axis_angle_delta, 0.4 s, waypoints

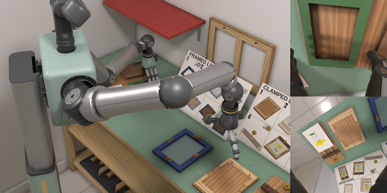R 581 -294 323, -1 1 -100, -2 100 1, 126, tips 0 -103 125, 23 101 129, 0 101 129, -23 101 129. L 507 550 58, 2 -2 -100, -15 99 -2, 126, tips 0 68 145, 23 -92 137, 0 -92 137, -23 -93 137. Base. Camera -1 -1373 1443, 20 77 -61, 97 -25 -1

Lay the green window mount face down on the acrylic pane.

right position: 0.0 0.0 0.0; rotation: 1.00 0.05 0.03 0.1; thumb: 0.0 0.1 0.0; index: 0.0 0.1 -0.1; middle: 0.0 0.1 -0.1; ring: 0.0 0.1 -0.1
left position: -0.2 -0.5 -3.4; rotation: 0.08 0.55 -0.83 1.3; thumb: 0.0 0.0 0.0; index: 0.0 0.0 0.0; middle: 0.0 0.0 0.0; ring: 0.0 0.0 0.0
base: 0.0 0.0 0.0
